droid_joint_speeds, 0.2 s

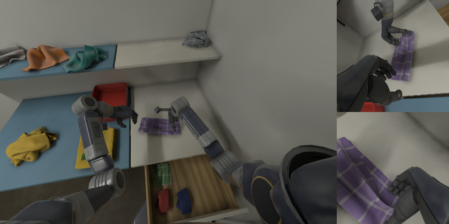R joints 14 28 -38 79 8 -78 29, 534 -110 781, -22 6 -97, 97 -5 -23, 70, tips 7 -27 116, 21 58 125, 4 58 125, -12 60 122, -28 83 109. L joints -10 30 22 84 28 -103 -71, 508 124 867, 1 -3 -100, -35 94 -3, 37, tips 15 -21 124, 21 -73 125, 4 -73 125, -12 -74 121, -27 -75 109. Torso joints 586. Base. Head -10 52. Camera 113 -18 1441, 60 -10 -79, -17 -98 0

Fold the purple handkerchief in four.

[0.04, -0.12, -0.02, 0.13, -0.06, -0.03, -0.01, 0.27, 0.000, 0.000, 0.000, 0.000, 0.000, 0.000, 0.000, 0.000, 0.000, 0.000, 0.000, 0.000, 0.000, 0.000, 0.000, 0.00, 0.00, 0.00, 0.00, 0.00, 0.00, 0.00, 0.61, 0.000, 0.000, 0.000, 0.000, 0.000, 0.000, 0.000, 0.000, 0.000, 0.000, 0.000, 0.000, 0.000, 0.000, 0.000, 0.000, 0.000, 0.000, 0.00, 0.00, 0.00]
